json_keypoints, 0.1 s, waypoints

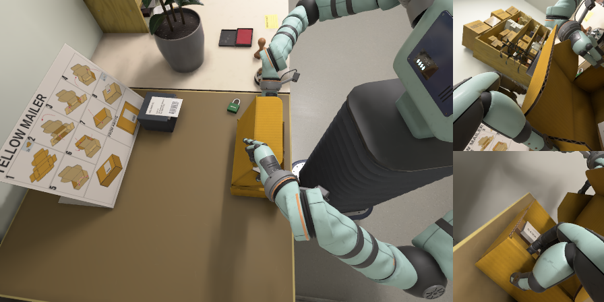R 426 -55 56, 6 21 -98, 23 95 22, 16, tips 13 19 104, 13 59 105, 5 36 61. L 516 111 192, 31 -39 -87, -19 87 -46, 60, tips 13 10 104, 12 -88 104, 5 -37 62. Base. Camera 568 319 680, 1 -44 -90, -99 12 -7
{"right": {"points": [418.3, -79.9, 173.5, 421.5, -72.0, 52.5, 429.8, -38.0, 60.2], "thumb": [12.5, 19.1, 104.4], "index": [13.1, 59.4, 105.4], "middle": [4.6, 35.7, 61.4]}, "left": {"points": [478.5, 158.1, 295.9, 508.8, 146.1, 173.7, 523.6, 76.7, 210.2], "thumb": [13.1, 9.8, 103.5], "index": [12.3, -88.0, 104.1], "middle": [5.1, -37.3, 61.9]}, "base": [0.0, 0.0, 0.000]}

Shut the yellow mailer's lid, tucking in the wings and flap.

{"right": {"points": [413.0, -84.7, 205.4, 414.1, -80.3, 83.7, 424.2, -40.4, 92.5], "thumb": [12.5, 15.7, 104.4], "index": [13.0, 62.8, 105.4], "middle": [4.6, 36.7, 69.5]}, "left": {"points": [485.9, 156.0, 294.2, 514.1, 138.3, 174.4, 527.0, 81.2, 203.7], "thumb": [13.1, -1.3, 106.7], "index": [13.3, -80.6, 106.6], "middle": [5.1, -36.7, 60.3]}, "base": [-0.1, 0.1, 0.000]}
